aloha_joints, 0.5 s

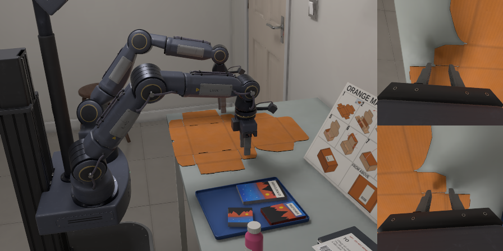R joints -8 40 -4 64 -13 78 8, 579 -191 37, 0 9 -100, 0 -100 -9, 40. L joints -12 41 -7 64 -11 77 10, 579 168 37, 0 -9 -100, 0 -100 9, 40. Torso joints 268. Base. Camera 238 -1474 733, 11 90 -42, 99 -15 -6
[-0.215, 0.714, -0.115, 1.114, -0.191, 1.352, 0.168, 0.36, -0.147, 0.693, -0.068, 1.119, -0.220, 1.354, 0.146, 0.36, 0.268, 0.000, 0.000, 0.000]

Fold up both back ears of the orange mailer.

[-0.204, 0.764, -0.111, 1.028, -0.188, 1.387, 0.148, 0.36, -0.148, 0.734, -0.074, 1.054, -0.220, 1.387, 0.157, 0.36, 0.268, 0.000, 0.000, 0.000]
